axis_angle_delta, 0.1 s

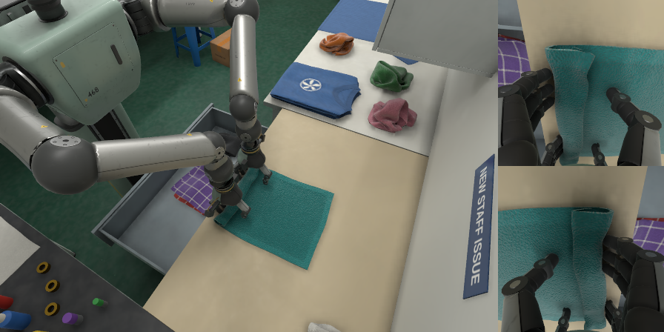R 561 -54 801, 6 2 -100, -100 0 -6, 62, tips 0 -42 145, 23 38 146, 0 38 147, -23 38 146. L 559 94 801, 5 -2 -100, 100 0 5, 75, tips 0 46 146, 23 -48 147, 0 -47 147, -23 -47 147. Base. Camera 832 -357 1592, -32 49 -81, 87 49 -4

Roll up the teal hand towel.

right position: 0.3 0.0 0.0; rotation: -0.02 -1.00 0.03 0.4; gripper: 5.4; thumb: 0.0 0.5 0.0; index: 0.0 -0.4 0.0; middle: 0.0 -0.4 0.0; ring: 0.0 -0.4 0.0
left position: 0.3 0.0 -0.1; rotation: -0.03 -1.00 0.05 0.4; gripper: 7.4; thumb: 0.0 0.0 0.0; index: 0.0 0.2 0.0; middle: 0.0 0.1 0.0; ring: 0.0 0.1 0.0
base: 0.0 0.0 0.0
